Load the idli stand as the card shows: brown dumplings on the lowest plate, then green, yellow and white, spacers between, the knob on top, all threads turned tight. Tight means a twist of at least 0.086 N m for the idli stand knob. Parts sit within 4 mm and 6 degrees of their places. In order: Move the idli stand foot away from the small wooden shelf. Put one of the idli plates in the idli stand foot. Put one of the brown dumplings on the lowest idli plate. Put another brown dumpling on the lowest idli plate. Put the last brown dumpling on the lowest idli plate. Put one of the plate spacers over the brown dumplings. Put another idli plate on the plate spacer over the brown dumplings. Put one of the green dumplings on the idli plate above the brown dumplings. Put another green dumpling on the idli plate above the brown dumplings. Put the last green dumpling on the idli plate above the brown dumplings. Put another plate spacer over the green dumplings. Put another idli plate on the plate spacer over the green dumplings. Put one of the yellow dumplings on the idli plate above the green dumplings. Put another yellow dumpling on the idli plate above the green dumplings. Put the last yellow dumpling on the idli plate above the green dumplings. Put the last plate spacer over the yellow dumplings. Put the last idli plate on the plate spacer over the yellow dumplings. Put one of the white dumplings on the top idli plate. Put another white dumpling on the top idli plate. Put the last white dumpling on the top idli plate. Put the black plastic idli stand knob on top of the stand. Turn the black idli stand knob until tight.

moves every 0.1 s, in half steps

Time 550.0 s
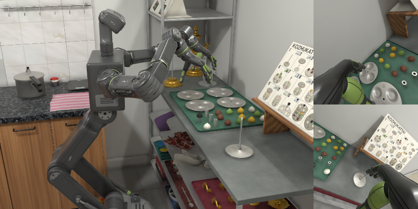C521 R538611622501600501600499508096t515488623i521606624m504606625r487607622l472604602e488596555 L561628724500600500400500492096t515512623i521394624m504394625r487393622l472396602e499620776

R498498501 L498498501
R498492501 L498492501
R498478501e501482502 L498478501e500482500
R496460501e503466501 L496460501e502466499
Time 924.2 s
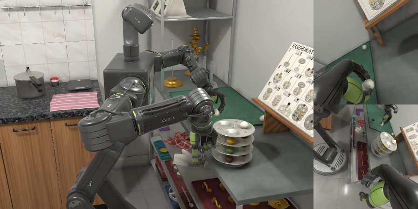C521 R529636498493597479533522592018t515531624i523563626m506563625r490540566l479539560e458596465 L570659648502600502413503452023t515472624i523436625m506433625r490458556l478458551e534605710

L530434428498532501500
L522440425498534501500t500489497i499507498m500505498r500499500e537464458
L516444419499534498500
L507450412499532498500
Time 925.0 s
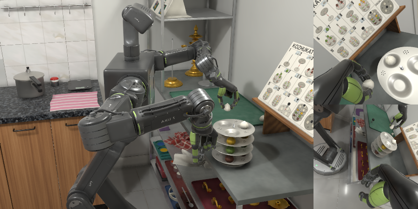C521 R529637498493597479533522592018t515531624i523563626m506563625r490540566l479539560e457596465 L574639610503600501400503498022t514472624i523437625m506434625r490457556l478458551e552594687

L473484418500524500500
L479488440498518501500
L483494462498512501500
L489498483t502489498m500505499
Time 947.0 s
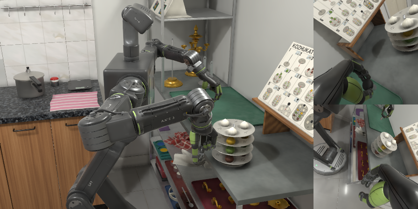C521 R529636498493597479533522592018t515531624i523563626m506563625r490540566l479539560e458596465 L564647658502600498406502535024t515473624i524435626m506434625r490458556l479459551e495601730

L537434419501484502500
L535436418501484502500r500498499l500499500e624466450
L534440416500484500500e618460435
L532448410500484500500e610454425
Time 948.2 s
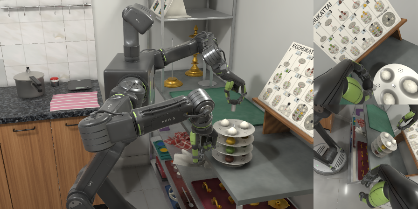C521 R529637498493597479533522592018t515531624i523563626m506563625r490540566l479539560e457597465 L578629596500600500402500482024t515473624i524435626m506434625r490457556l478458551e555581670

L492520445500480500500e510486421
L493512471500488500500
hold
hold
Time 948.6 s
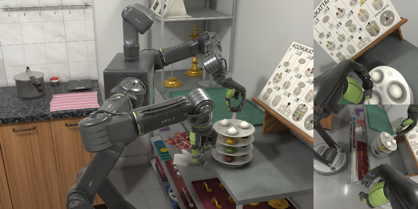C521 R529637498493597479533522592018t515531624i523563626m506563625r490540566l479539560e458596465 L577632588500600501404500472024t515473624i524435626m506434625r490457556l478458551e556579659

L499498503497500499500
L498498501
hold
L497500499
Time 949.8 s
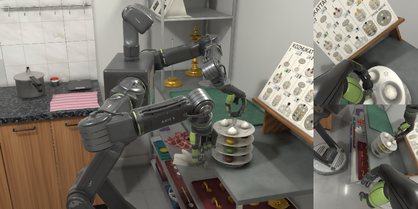C521 R529637498493597479533522592018t515531624i523563626m506563625r490540566l479539560e458596465 L577636585503600501404503472024t515473624i524435626m506434625r490457556l478458551e557581655

L499510503
L496506501t502484496i498510497
L496502501
hold
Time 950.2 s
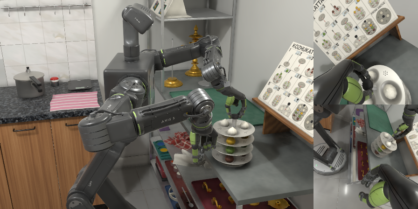C521 R529637498493597479533522592018t515531624i523563626m506563625r490540566l479539560e457596465 L577639585503600501404503472024t515473624i524435626m506434625r490457556l478458551e558583655

hold
L499498503
L499500503
L499504503500502500500
L499504503500516500500
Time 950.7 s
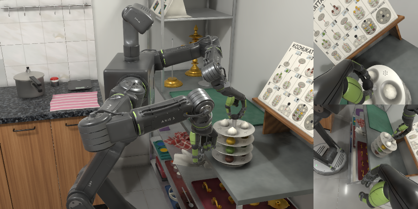C521 R529636498493597479533522592018t515531624i523563626m506563625r490540566l479539560e457596465 L577639585503600501404503472024t516473624i524436626m506434625r490457556l478458551e558583655

L499504503500532500500
L497504503498538501500
L497504503498540501500
L498504501500540500500
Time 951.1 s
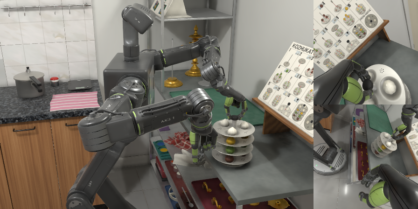C521 R529636498493597479533522592018t515531624i523563626m506563625r490540566l479539560e458596465 L577640586503600500400503498024t515474625i524436626m506435625r490457556l478458551e557584662

L497504499500540500500
L497502499498540501500
L498502501498540501500
L498502501500540500500
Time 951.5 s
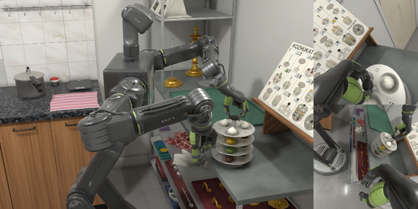C521 R529636498493597479533522592018t515531624i523563626m506563625r490540566l479539560e458596465 L577640586503600499404503527024t515474625i524436625m506435625r490457556l478458551e556586670

L496502501500538500500
L496502501498524501500
hold
L497502499500502500500
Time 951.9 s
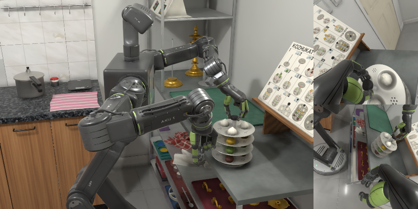C521 R529636498493597479533522592018t515531624i523563626m506563625r490540566l479539560e458596465 L577640586503600499410503543024t515474625i524436625m506435625r490457556l478458551e555588675

hold
hold
L498498501498520501500
L496498501498544501500
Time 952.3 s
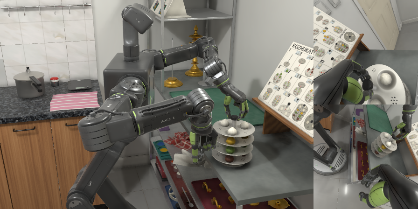C521 R529637498493597479533522592018t515531624i523563626m506563625r490540566l479539560e457596465 L577640586503600499413503549024t515474625i524437625m506435625r490457556l478458551e555588676

L496498501498564501500
L496498500498578501500e485506540
L496498500498582501500
L496498501497582499500
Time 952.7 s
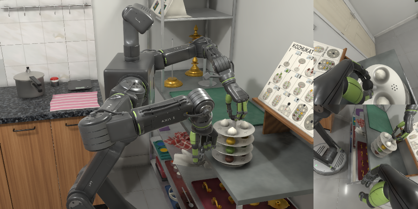C521 R529636498493597479533522592018t515531624i523563626m506563625r490540566l479539560e457596465 L577640586501600498449502586024t515474625i524437625m506435625r490457556l478458551e552590684

L498498501497582499500
L497498499497584499500e512564482
L497498499497588499500t500482496i499508498m500506498
L496498501498594501500
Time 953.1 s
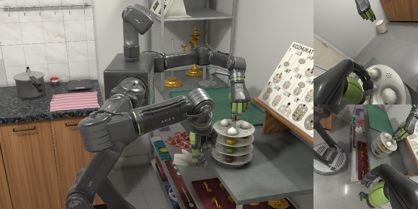C521 R529637498493597479533522592018t515531624i523563626m506563625r490540566l479539560e457597465 L576640586500600497500503600024t516475625i524437625m506435625r490457556l478458551e554601681

L498498501500600500500
L497498499500588500500
L496498500498568501500
L494498500500542500500
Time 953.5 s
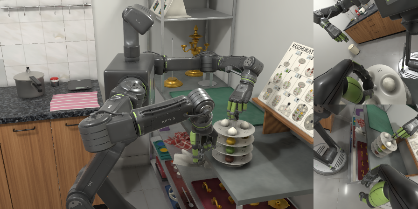C521 R529637498493597479533522592018t515531624i523563626m506563625r490540566l479539560e457597465 L577640586497600497564504576024t516474625i524437626m506435625r490457556l478458551e558605667

hold
L496498501
L499498503500502500500
L498498501
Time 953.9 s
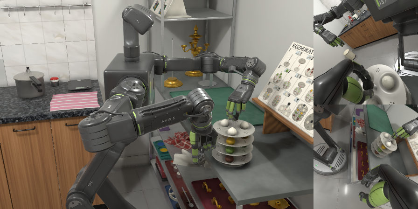C521 R529636498493597479533522592018t515531624i523563626m506563625r490540566l479539560e457597465 L576640586498600497570504571024t516474625i524436626m506435625r490457556l478458551e559606665

hold
L496498500
L498498501500500500500
L499498503
hold
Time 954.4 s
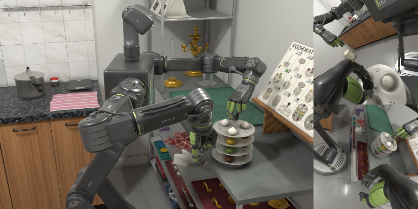C521 R529636498493597479533522592018t515531624i523563626m506563625r490540566l479539560e457597465 L577640586497600497570504571024t516474625i524436626m506435626r490457556l478458551e559606665

hold
Lt499482495
Lt499486496i498507498m500505498
L496498500502496499500t500495499i499503499m500502499
L496498500502492499500t500501500i500499500m500499500
L496498500502476499500t500503500i500497500m500497500
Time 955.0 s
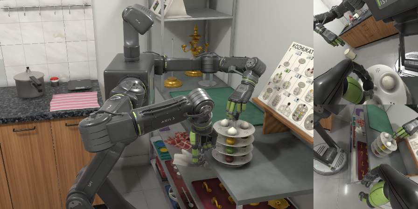C521 R529636498493597479533522592018t515531624i523563626m506563625r490540566l479539560e457597465 L576640586497600497568504573026t516476625i524436626m506435625r490457556l478458551e559606665

L498500501502456499500t500504500i500495500m500494500
L496500501502428499500t499506499i500490500m500492500r500501502l500500502e484496564
L497500503500408500500t499504499r500502506l501502505
L498498505500404500500t499502499i500495500r500502504l501503505e479472568
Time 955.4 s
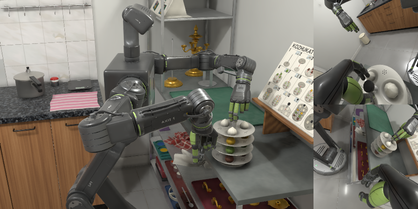C521 R529636498493598479533522592018t515531624i523563626m506563625r490540566l479539560e457597465 L577640585499600497527503596041t515483624i524427626m506427625r490458558l478458553e556605677

L497498503500408500500t500498500r500502507l501502505
L498496501500414500500l500500503
L498498501500416500500r500501505l500500502
L499498503500418500500t500499500r500500502l500500502e499478498
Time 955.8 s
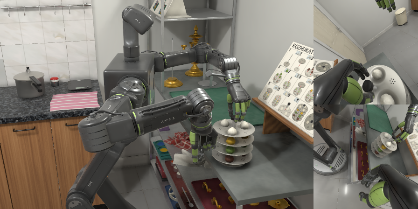C521 R529636498493597479533522592018t515531624i523563626m506563625r490540566l479539560e457597465 L577640585501600497463503593040t515481624i524426626m506426625r490460565l479460558e553597684

L499498503500414500500
L499498503500408500500
L501498502500404500500
L501498502502398499500e523476416
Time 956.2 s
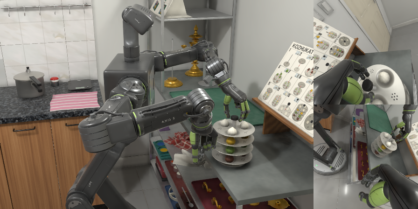C521 R529636498493597479533522592018t515531624i523563626m506563625r490540566l479539560e458597465 L577640585502600497414503551040t515481624i524426626m506426625r490460566l479460559e555593677

L501498502502394499500l500501500
L501498502502394499500e516478393
L497498503503392501500e504452389
L497496503503392501500e489426388
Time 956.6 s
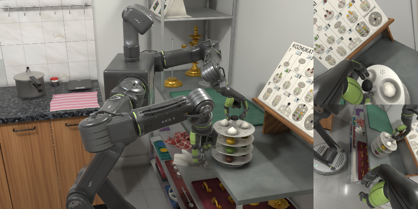C521 R529637498493597479533522592018t515531624i523563626m506563625r490540566l479539560e458597465 L577641585503600499401503485040t515481624i524426626m506426625r490460566l478461560e558586657

L498496505503392501500e478426393
L498494505503392501500
L497494503503404501500t500495500i500506500m500505500e499528430
L497498503501426502500e500528451
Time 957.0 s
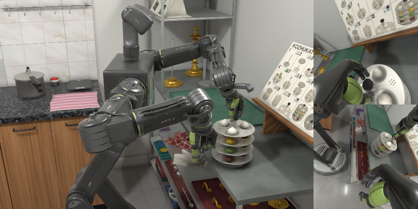C521 R529637498493597479533522592018t515531624i523563626m506563625r490540566l479539560e458597465 L577640586502600502447502416038t515480624i524427626m506427625r490460566l478461559e556580639

L500500504500452500500t500495500i500507500m500505500e493502466
L500496504502474499500t500496500i500507500m500505500
L494498502500490500500t500496500i500507500m500505500
Lt500501500i500507500m500506500
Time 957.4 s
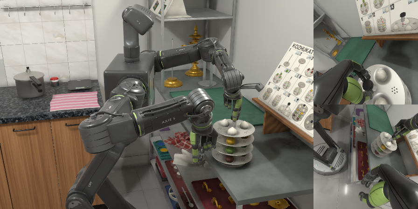C521 R529637498493597479533522592018t515531624i523563626m506563625r490540566l479539560e458597465 L577640586501600503468503405027t515475625i524435626m506432626r490460566l478461559e555581634

Lt500497499i499503499m500502499
Lt500492498i499505498m500504498r500500498l501499498
Lt500486496i498506497m500505497r500500497
L496498500500512500500i499507498l501499497
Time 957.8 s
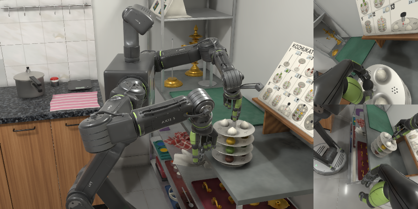C521 R529636498493597479533522592018t515531624i523563626m506563625r490540566l479539560e458597465 L577640586501600502469503405025t516474624i524436626m506433625r490460564l479461558e555581634

L496498501500534500500t500488497m500506498r500500497
L498498501500560500500i499508498r500500497l500500498e500480528
L498498501498586501500l500500498e492452546
L498498501498604501500r500500497l500500498e490450564
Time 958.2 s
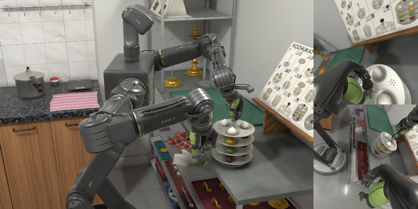C521 R529636498493597479533522592018t515531624i523563626m506563625r490540566l479539560e458597465 L577640586502600502433503426024t515473624i524436626m506433625r490460561l479460555e555575641

L498498501498608501500
L498500501498606501500t502489498r500499497l500499498
L498500501497608499500
L498500501497608499500
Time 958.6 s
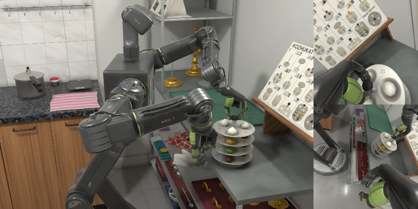C521 R529636498493597479533522592018t515531624i523563626m506563625r490540566l479539560e458597465 L577640585502600500400502497024t514474624i524437625m506434625r490459558l478459553e554573660

L496500501498608501500t503487497i499506498r499499498l500499498
L496500501498602501500e486526587
L498500501497592499500
L497500499497586499500r500498499
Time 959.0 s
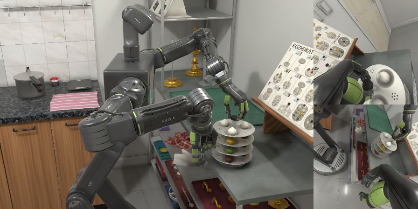C521 R529636498493597479533522592018t515531624i523563626m506563625r490540566l479539560e458597465 L577640586502600498424502565024t515475624i524437625m506435625r490458556l478458551e552579679

L498500501497580499500
L498498501497574499500
L497498499498572501500
L497500499498576501500e517580494
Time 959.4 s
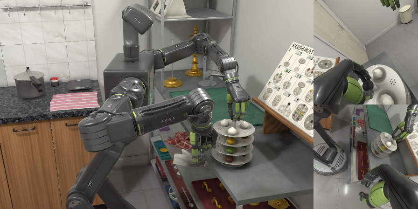C521 R529636498493597479533522592018t515531624i523563626m506563625r490540566l479539560e458597465 L577640586501600497471503596024t516475624i524437625m506435625r490457556l478458551e552586684

L497500499498580501500e522606479
Re500500500 L496500501498588501500e523600455
L496500501500598500500
L498500501498598501500t499487497m500503499
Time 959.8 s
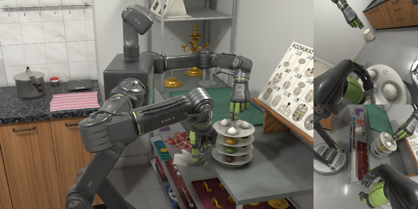C521 R529636498493597479533522592018t515531624i523563626m506563625r490540566l479539560e458597465 L577640586500600497534503594024t517475624i524437625m506435625r490457556l478458551e556604676

L496498501499582503500
L496498500499556503500
L496498500500528500500
Lt497487497
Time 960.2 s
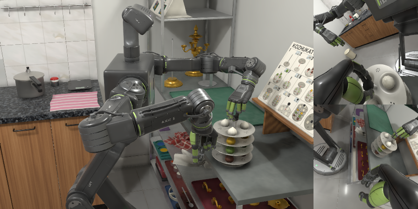C521 R529637498493597479533522592018t515531624i523563626m506563625r490540566l479539560e458597465 L577640586498600497570504571024t518475624i524437625m506435625r490457556l478458551e559606665

hold
hold
L498498501500500500500
hold
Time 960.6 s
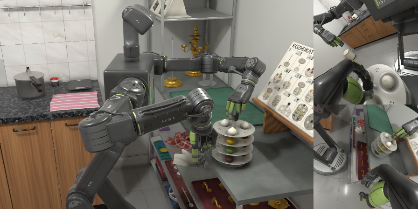C521 R529636498493597479533522592018t515531624i523563626m506563625r490540566l479539560e457597465 L577640586499600497570503571024t516474624i524437625m507434625r490457556l478458551e559606665

hold
hold
L497498499501496502500t499491498i499504499
L497498497501490502500t500497500i500501500m500501500
L497498497501474502500t500501500i500499500m500499500
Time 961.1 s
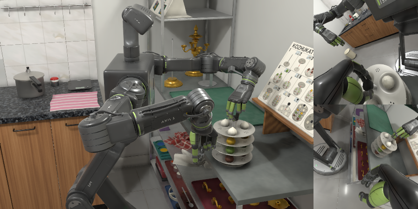C521 R529636498493597479533522592018t515531624i523563626m506563625r490540566l479539560e458597465 L577640586498600497568504573025t516475624i524436625m507434625r490457556l478458551e559606666

L497500499503452501500t500503500i500496500m500496500
L498500501503426501500t499504500i500493500m500493500
L496500501501408502500t499506500i500490500m500493500r500501502l500501501e479482573
Re502502499 L494496502498404501500i499493500r500502506l501502505
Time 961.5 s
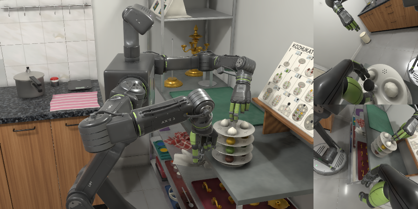C521 R529637498493598479533522592018t515531624i523563626m506563625r490540566l479539560e457597465 L577641585499600498533502594034t515479625i524431626m507429625r490457556l478458551e556605677

L494496502500410500500t500501500i499497500r500502505l500501504
L496500501500414500500t500498500r500502507l500500504
L500496500500416500500l500501504
L498498501500416500500r500500504l501502503e502478493
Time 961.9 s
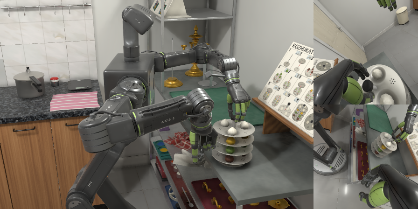C521 R529636498493597479533522592018t515531624i523563626m506563625r490540566l479539560e458597465 L577641585501600498461503592040t515481625i524426626m507426625r490460564l478460557e553597684

L498498501500414500500r500500502l501501503
L499498503500410500500
L501498502500404500500
L501498502502398499500e523478416
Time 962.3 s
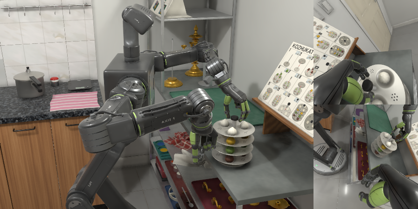C521 R529636498493597479533522592018t515531624i523563626m506563625r490540566l479539560e458597465 L577641585502600498413503550039t515480625i524426626m507426625r490460566l479461559e556594677

L499498503502392499500
L499496503502392499500e516478391
L497498503503394501500e503450392
L497498503503392501500e488422391
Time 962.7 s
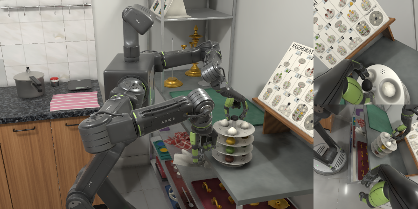C521 R529637498493597479533522592018t515531624i523563626m506563625r490540566l479539560e458597465 L577641585503600499403502474039t515480625i524426626m507426625r490460566l479461559e559588656

L498496505503392501500e473412392
L498494505503392501500t500498500i500502500m500501500
L497494503502406499500t500494500i500505500m500505500
L497500503501428502500i500505500
